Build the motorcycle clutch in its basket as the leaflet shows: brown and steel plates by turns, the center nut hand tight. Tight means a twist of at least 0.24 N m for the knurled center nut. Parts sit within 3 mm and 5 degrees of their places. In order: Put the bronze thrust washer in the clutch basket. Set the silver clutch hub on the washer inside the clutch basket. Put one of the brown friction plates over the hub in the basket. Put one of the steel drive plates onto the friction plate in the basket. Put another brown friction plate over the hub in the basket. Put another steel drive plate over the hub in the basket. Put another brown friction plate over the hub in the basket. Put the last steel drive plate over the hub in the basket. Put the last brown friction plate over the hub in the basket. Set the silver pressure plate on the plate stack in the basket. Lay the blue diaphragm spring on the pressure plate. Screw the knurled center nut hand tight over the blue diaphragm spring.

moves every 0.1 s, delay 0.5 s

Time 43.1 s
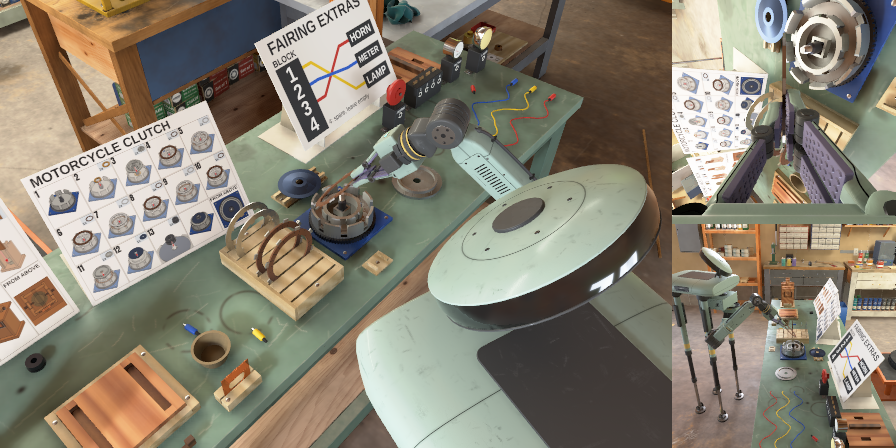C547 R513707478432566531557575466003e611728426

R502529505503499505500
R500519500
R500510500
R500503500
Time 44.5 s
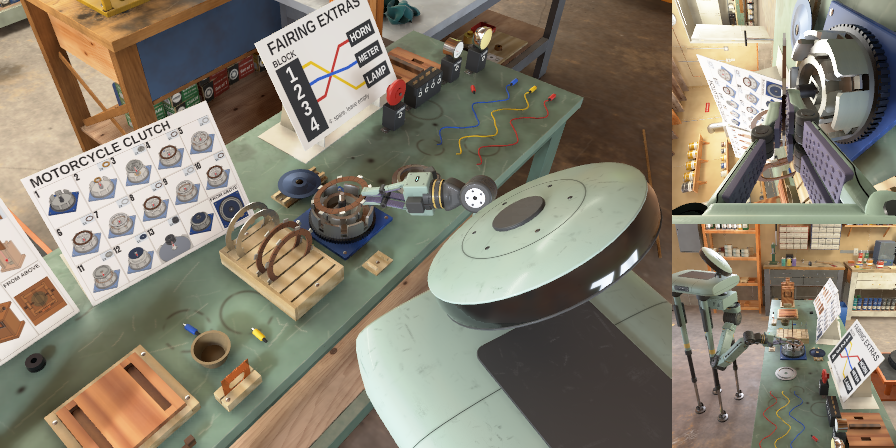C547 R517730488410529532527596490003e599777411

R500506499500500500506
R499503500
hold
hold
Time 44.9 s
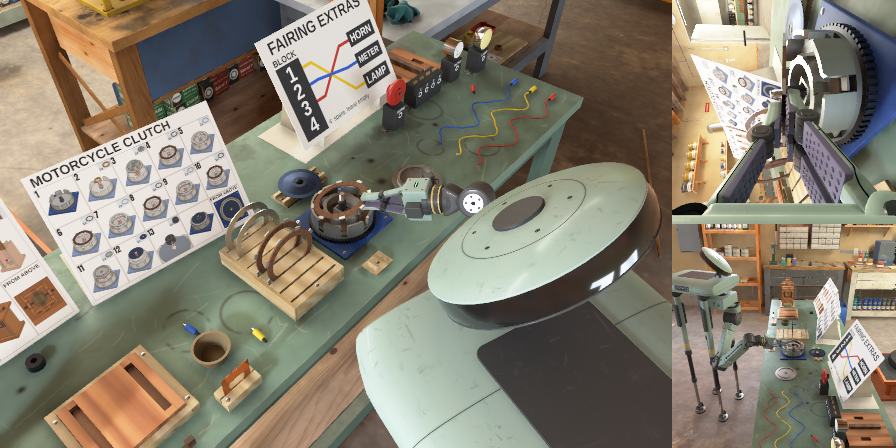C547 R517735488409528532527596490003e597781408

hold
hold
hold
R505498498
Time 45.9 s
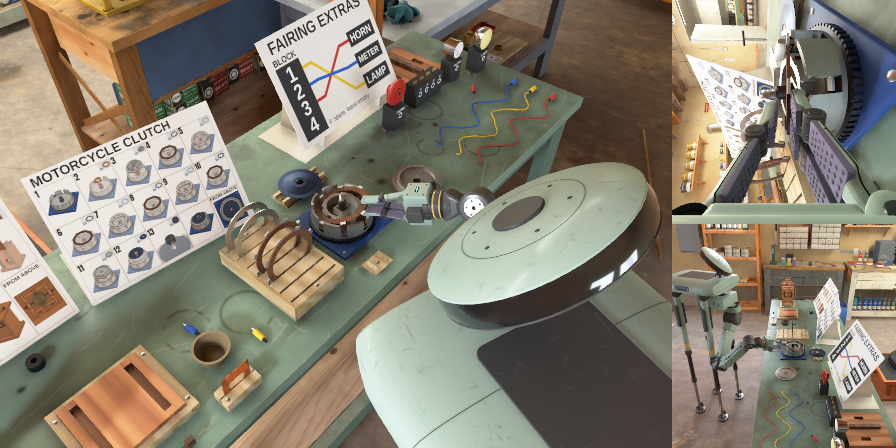C547 R519736487410529532527596490012e597782407

R455484488484504479500e501422548
R448488487483505479500e485421550
R447488487483506479500e468421550
R446488487483506479500
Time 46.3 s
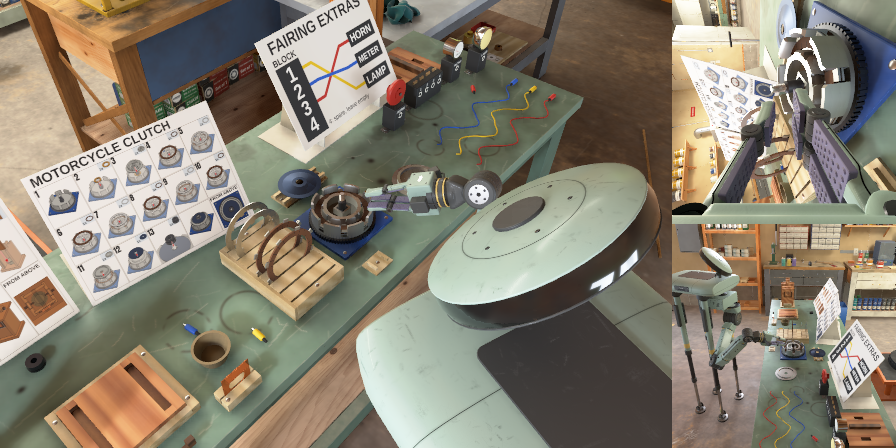C547 R518726485416545530542589483017e606764416

R446489488483506479500e443428540
R446489488482506479500e432432533
R447489488483506480500e425443525
R446490488484506480500e418454518
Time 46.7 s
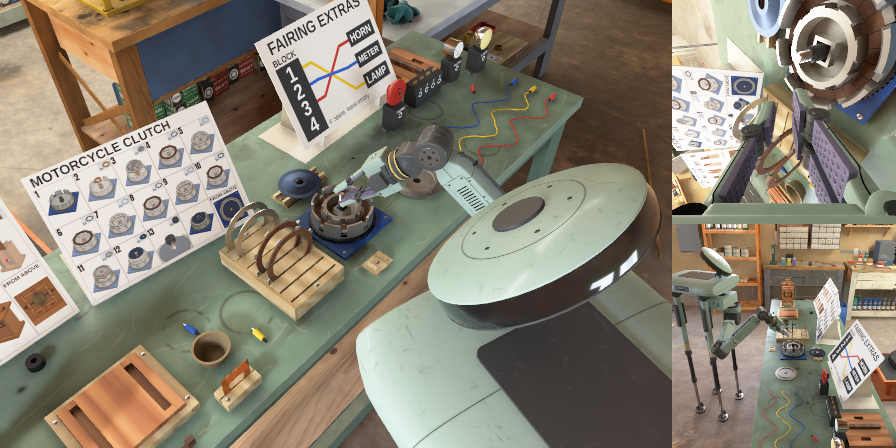C547 R498720480437575520564565460017e600730437

R449492488484505480500e416464510
R462498490488504485500e435479504
R475505494493503491500e460493501
R489509498497502496500e484501501
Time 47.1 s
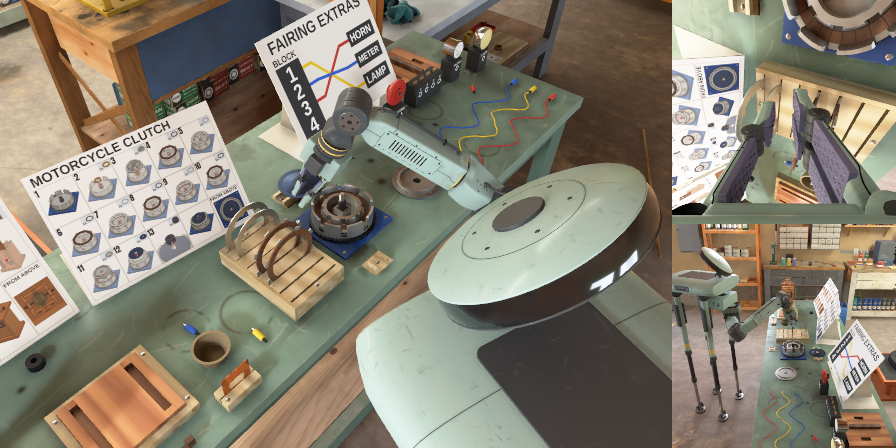C547 R475715475464593502575530441017e572702451

R497507500
hold
hold
hold
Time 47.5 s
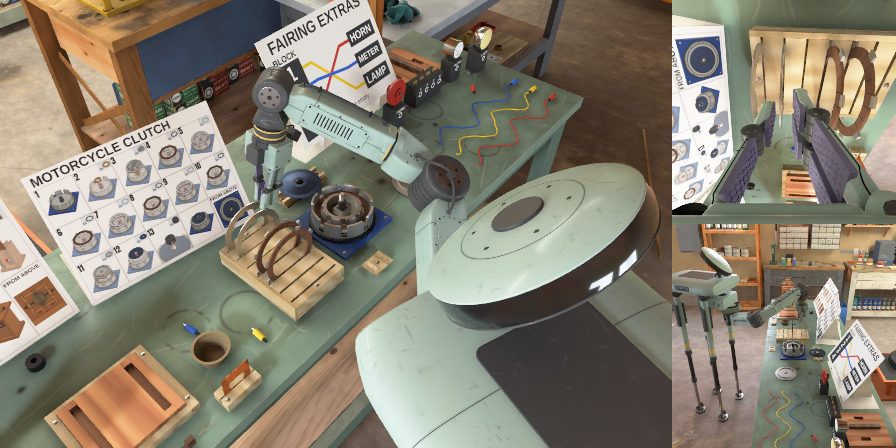C547 R458714470486598486575501434017e544692454

R499506500
R499512500500499501500
R498514499
R498512499500500500483
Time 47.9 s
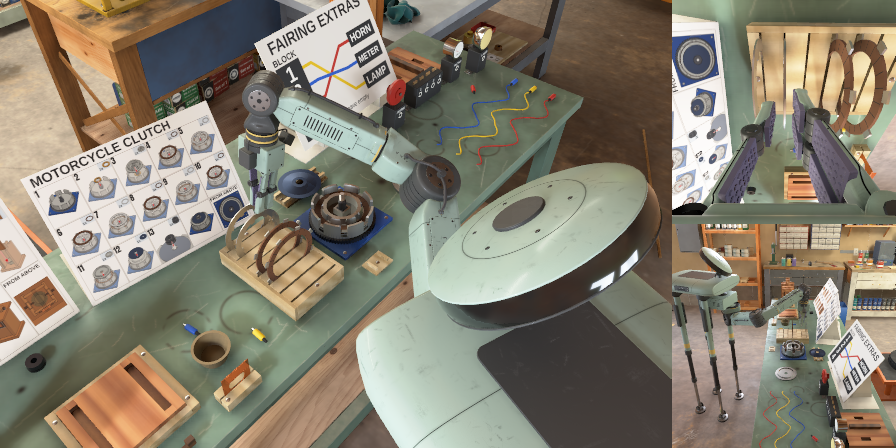C547 R457716470487598486574500433017e544693454

R499507499
R500504500
hold
R500500500
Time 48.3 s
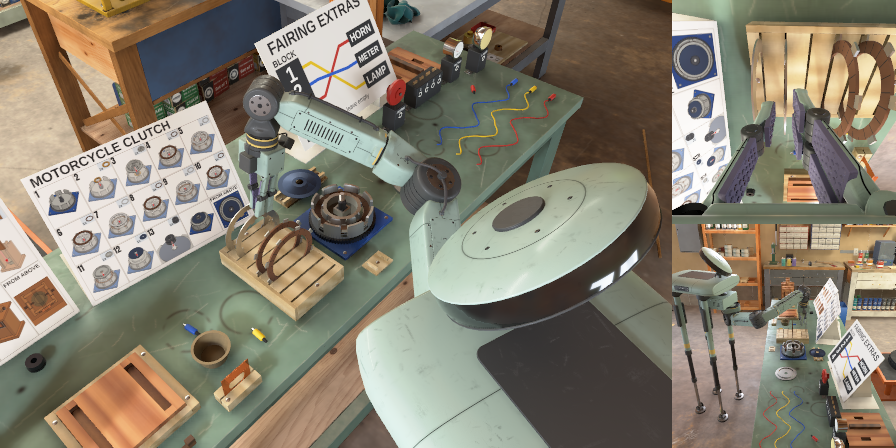C547 R457720470487598485575500434017e544696455

hold
hold
hold
hold
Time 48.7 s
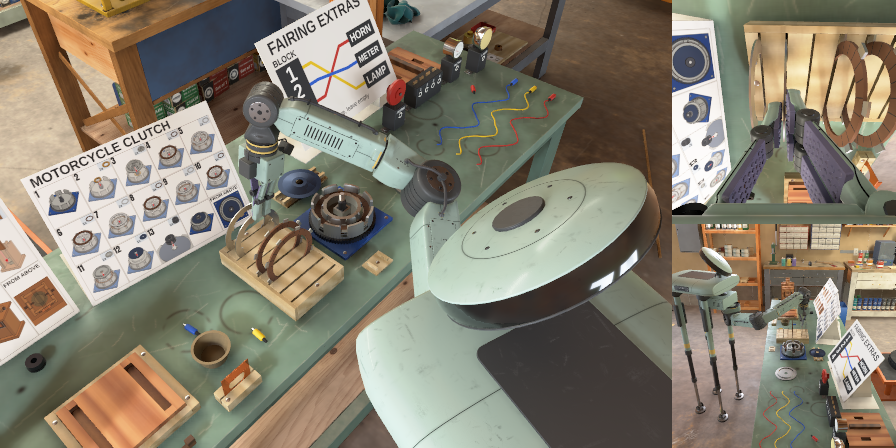C547 R457722470487598485575500433002e545697455

R500486500
R501472501e495483495
R505462505e494478493
R512461513e496479492
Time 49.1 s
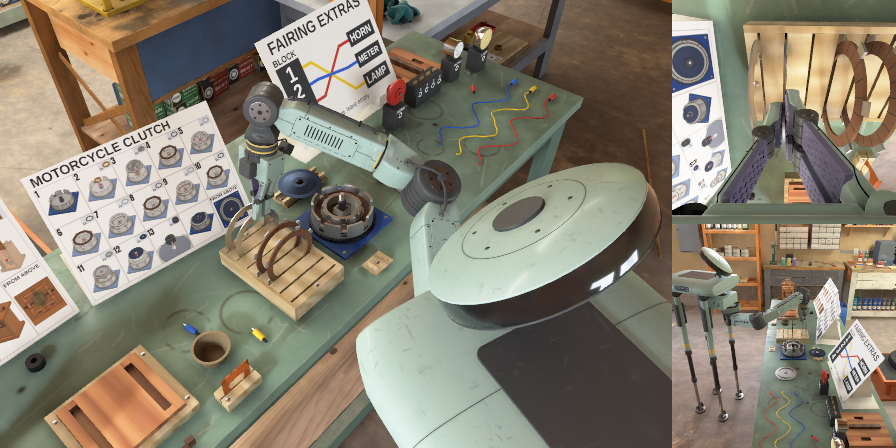C547 R457722470487598485574500433002e544697455

R523466526e501483493
R534474537501500501500e507489496
R542479541503499503500e518493496
R544482537506498507500e531496496
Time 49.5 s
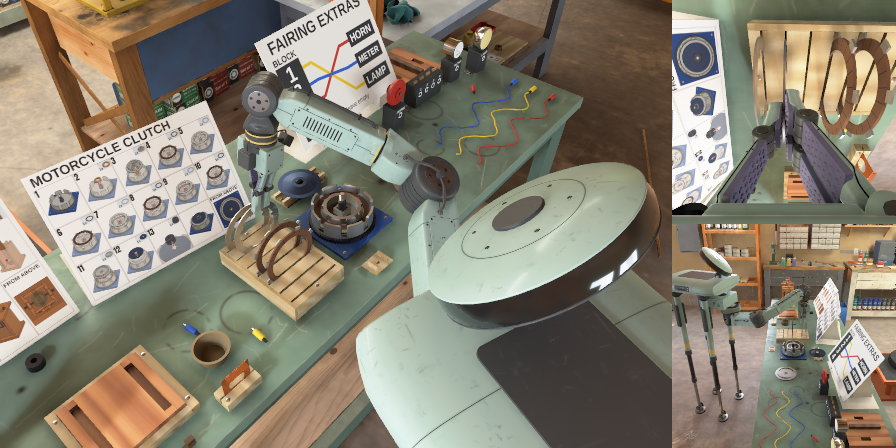C547 R458710472487598485575500434002e543691453

R541490521511497513500
R537499505515497519500
R534505496517496522500
R533507495517495523500
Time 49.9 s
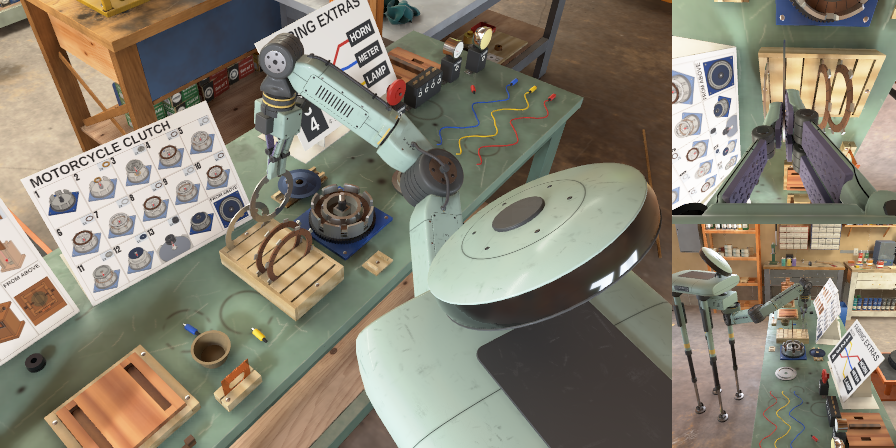C547 R470700485485598486575502434002e546686451

R532511495516495523500e567556480
R532514496516495522500
R532518497517495522500
R532522498517495523500
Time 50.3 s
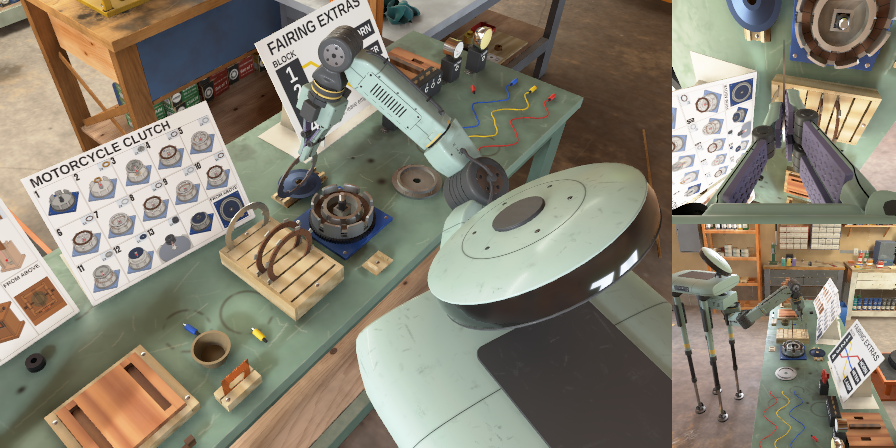C547 R486699489462592505574534441002e573695449

R532526499517495523500e525590462
R530529500516495522500e511590458
R528534501516495521500e496591455
R525537502515496519500e484584456
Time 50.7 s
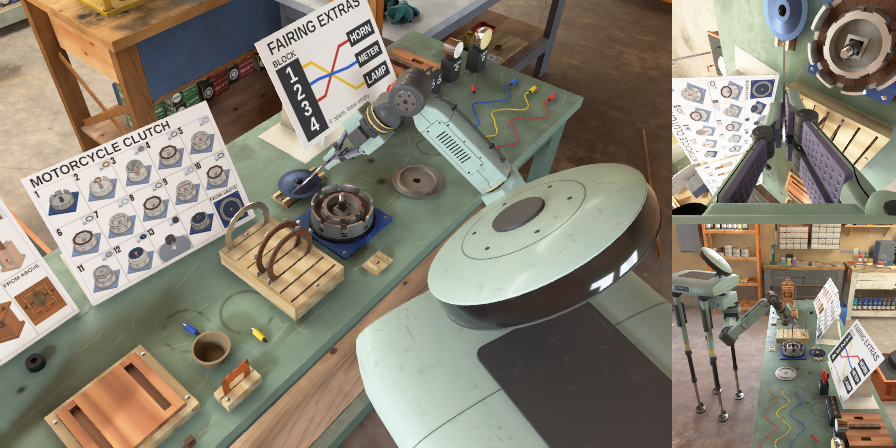C547 R500704488434571522560569459002e598721439

R516535502510497512500
R505528501
R500519500500499500500
R500509500
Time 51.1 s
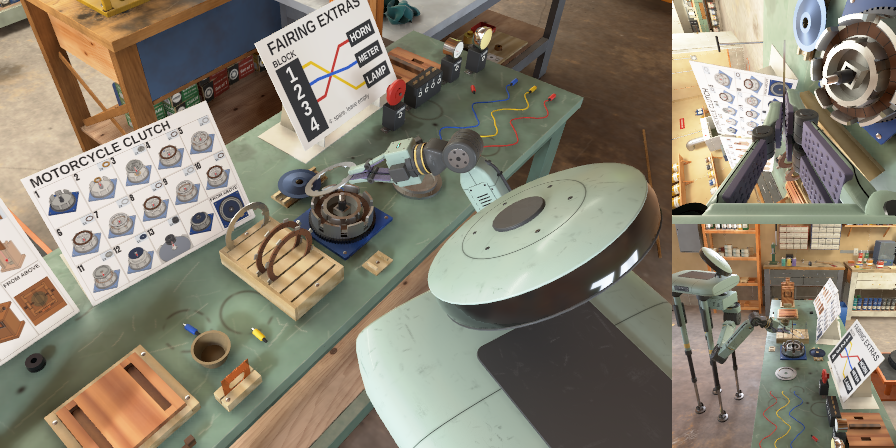C547 R513716488413539531535592483002e604760422

R500503500
hold
hold
hold
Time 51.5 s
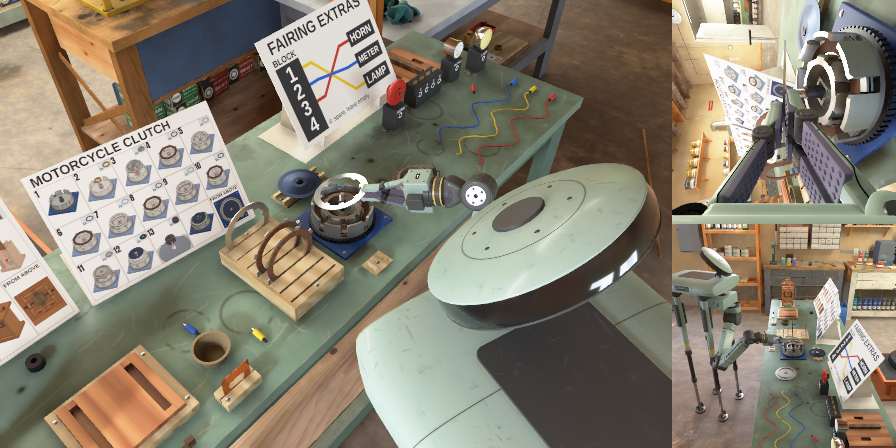C547 R517729488409526531525596492002e598778412

R500505500
R500511501500499501500
R500513501
R500512500
R500510500
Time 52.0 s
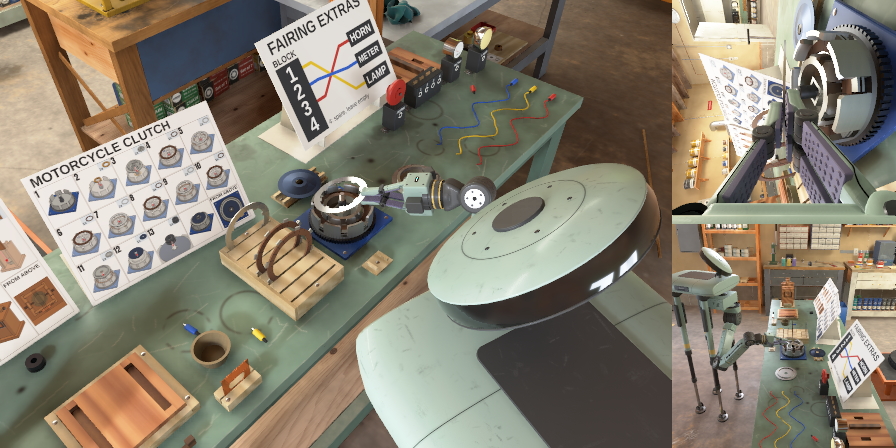C547 R517729488409527531525596492002e597778412

R500509500e499503495
R501506500
R502503499500500500510
R501501499500500500506
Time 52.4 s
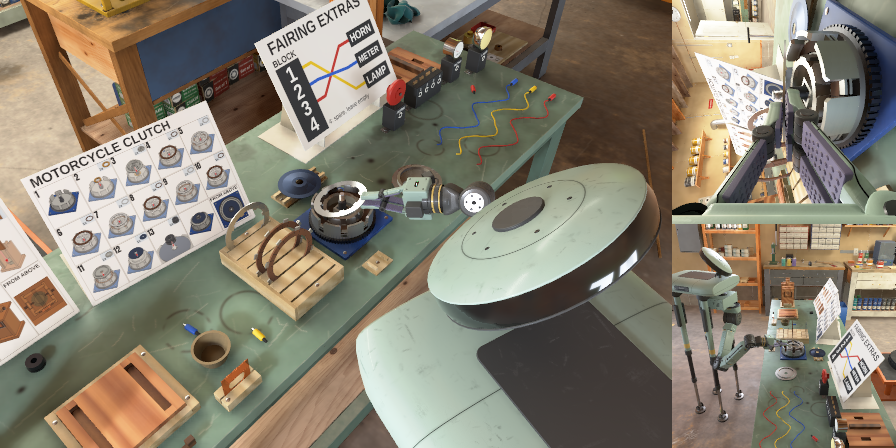C547 R517734488408526530525597492002e595782410

hold
hold
R501499500
R504499499
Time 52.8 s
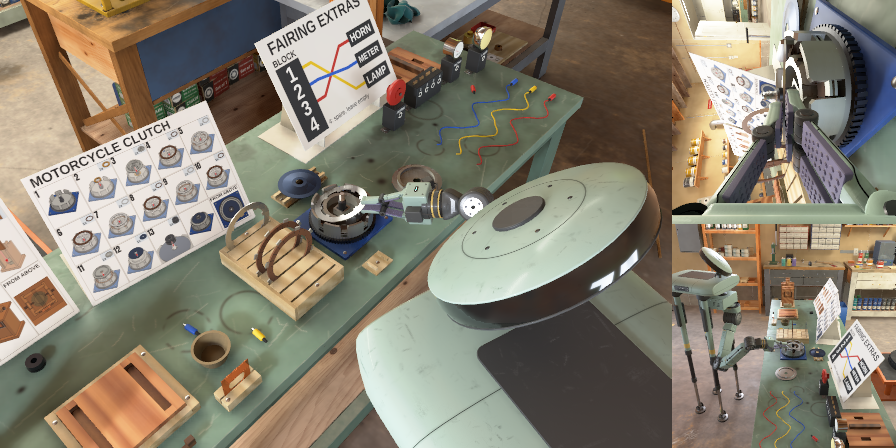C547 R517737488408526530525597492003e595783408

R507498498
R508497497
R507497498
R504498499
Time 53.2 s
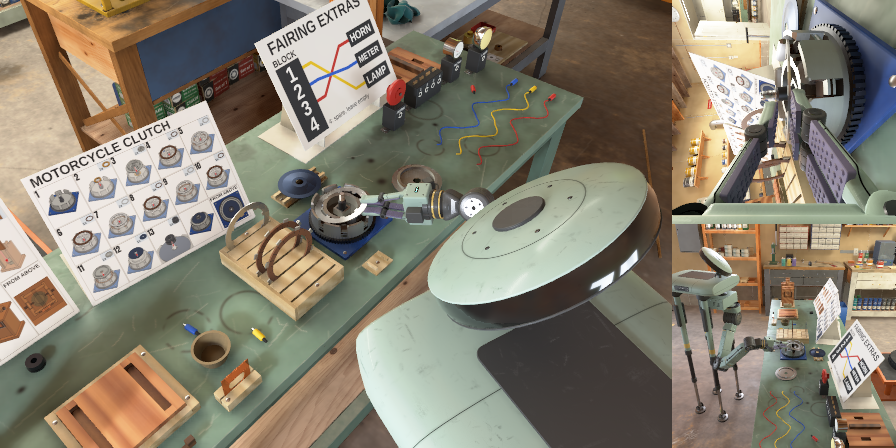C547 R517737488408526530525597492012e595783408

hold
hold
R501487497498500494500
R502474493495501487505
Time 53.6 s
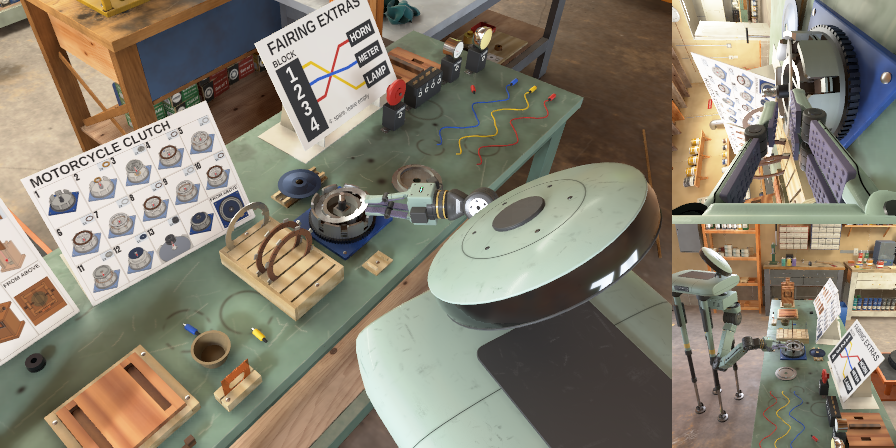C547 R520736487408526530525597492012e596783407

R498466482492504481500e535439525
R491467471489506479500e533429524
R486472462488507478500e525425523
R482475456487507477500e517418524
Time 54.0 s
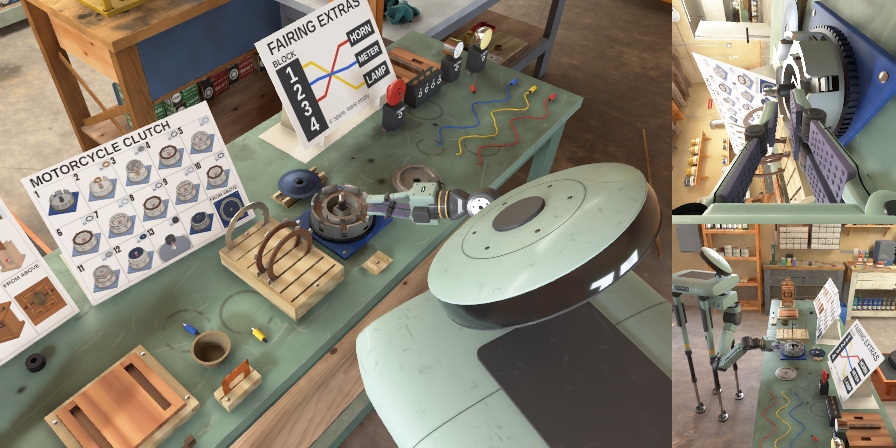C547 R521732487410532530530595490012e597780408

R478480457487507478500e505415525
R475481461487508478500
R468484466486508478500
R462487472486507478500e459416532
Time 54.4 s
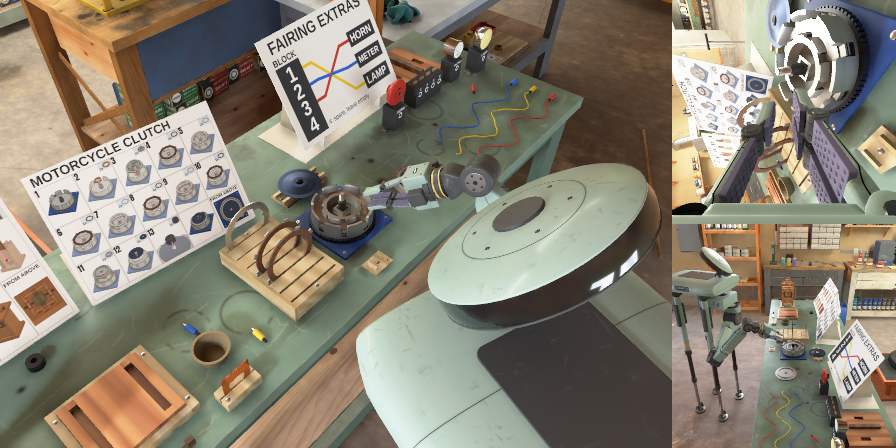C547 R518720476425558530553581475017e611752419

R453492478486507478500e444420531
R447495484487508478500e430429528
R444498489487508479500e419442524
R445499492488507480500e417455518
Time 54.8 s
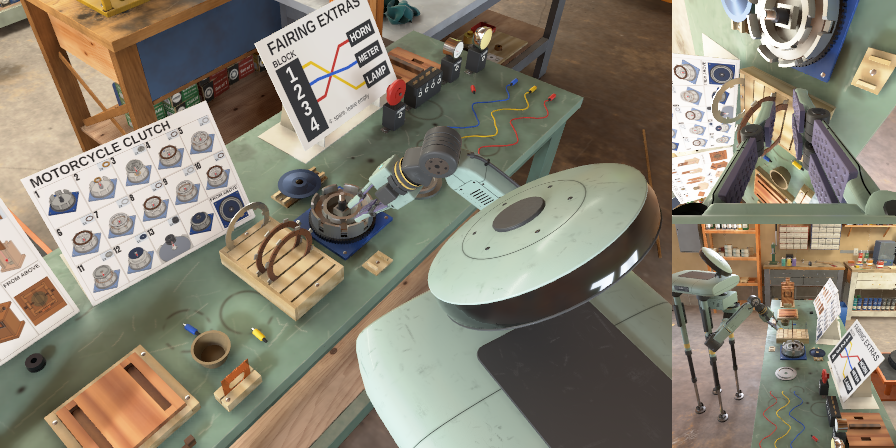C547 R507713459452584524571553454017e608715430

R458505495492505486500
R474510497495503492500
R491510500498501497500
R497507500
